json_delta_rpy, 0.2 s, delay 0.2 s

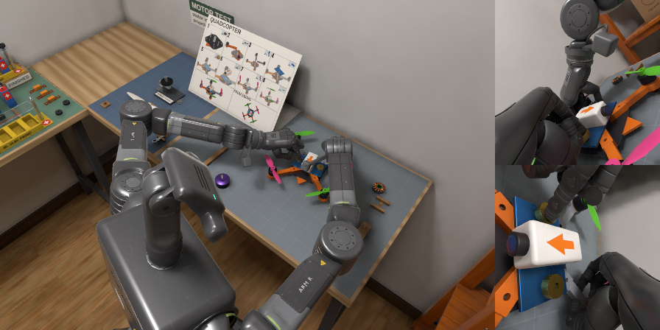R 686 138 10, 39 -16 -91, 37 93 -1, 4, tips 17 32 108, 18 56 109, 7 45 63, -10 43 56, -22 41 51. L 573 205 47, 52 -32 -79, -67 41 -61, 0, tips 21 -44 80, 17 -50 125, 6 -44 75, -10 -40 66, -22 -39 60. Base. Camera -11 -362 935, 37 54 -76, 82 -57 0

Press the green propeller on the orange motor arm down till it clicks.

{"right": {"position": {"x": 0.4, "y": 0.9, "z": -0.1}, "grip": 0.00}, "left": {"index": {"index_x": 1.2, "index_y": 0.3, "index_z": -0.4}}}
